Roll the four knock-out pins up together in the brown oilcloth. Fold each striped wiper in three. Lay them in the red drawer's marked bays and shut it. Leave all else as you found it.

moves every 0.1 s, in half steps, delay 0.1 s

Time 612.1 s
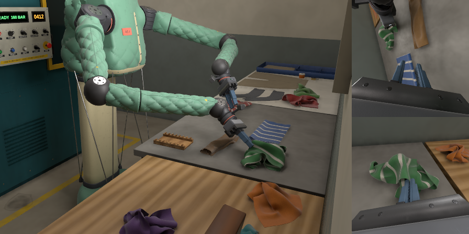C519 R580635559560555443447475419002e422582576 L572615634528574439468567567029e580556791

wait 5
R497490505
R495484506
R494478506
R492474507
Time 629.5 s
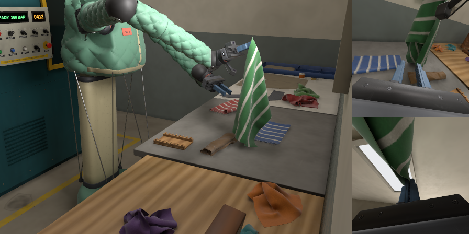C519 R581537600569457442565503576002e448501572 L564600638558531425421500439029e546616800

hold
hold
hold
hold
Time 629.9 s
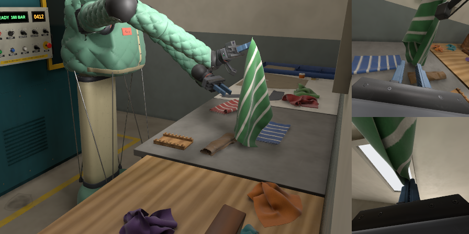C519 R581537600569457442565503576002e448501572 L564600638558531425421500439029e546616800

hold
hold
hold
hold
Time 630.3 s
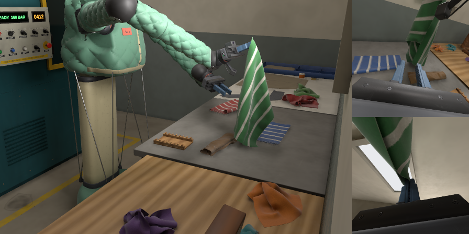C519 R581537600569457442565503576002e448501572 L564600638558531425421500439029e546616800

hold
hold
hold
hold
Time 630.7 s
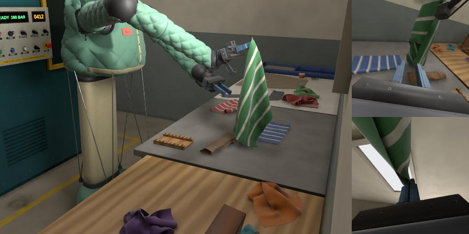C519 R581537600569457442565503576002e448501572 L564600638558531425421500439029e546616800

hold
hold
hold
hold
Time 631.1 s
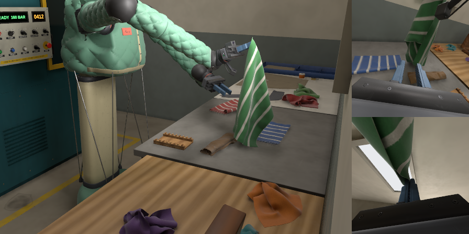C519 R581537600569457442565503576002e448501572 L564600638558531425421500439029e547616800

hold
hold
hold
hold
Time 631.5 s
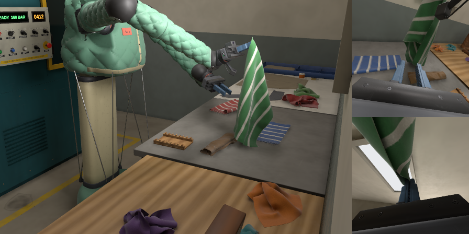C519 R581537600569457442565503576002e448501572 L564600638558531425421500439029e547616800

hold
hold
hold
hold
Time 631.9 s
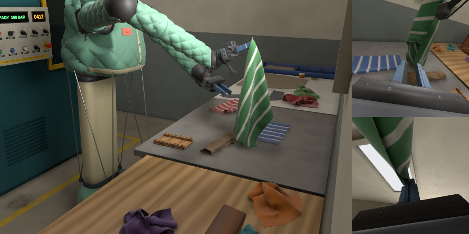C519 R581537600569457442565503576002e448501572 L564600638558531425421500439029e547616800

hold
hold
hold
hold
hold
